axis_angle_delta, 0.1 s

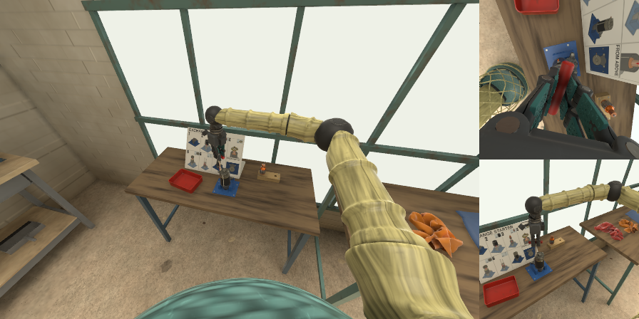R 824 34 274, 0 0 -100, 66 -75 0, 14. Camera 135 -9 820, 76 -8 -64, -10 -99 0

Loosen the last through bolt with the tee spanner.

position: 0.0 0.0 0.2; rotation: 0.00 0.00 -1.00 19.5; gripper: 0.0
